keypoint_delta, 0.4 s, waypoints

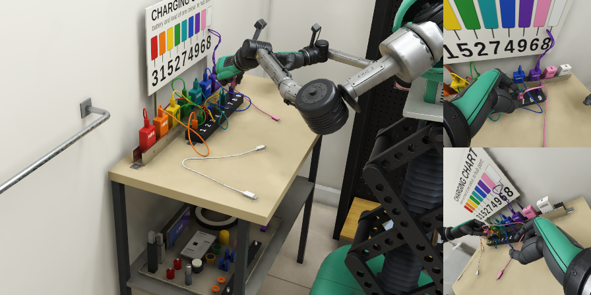R 201 644 1647, -40 21 -89, -91 1 41, 14, tips 15 26 124, 16 67 126, 6 44 74, -10 40 66, -21 39 60. L 59 614 1492, 22 79 56, 94 -3 -33, 3, tips 11 -33 125, 16 -59 126, 6 -45 63, -10 -43 57, -22 -42 51. Base. Camera 744, 2 50 87, 100 -4 0

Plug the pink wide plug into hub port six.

R500500500496500502504500498t500500500i500500500m500500500l500500500 L545500488505499497514499497t501485495i502514495m500500500r500499499l501500500 B500500500
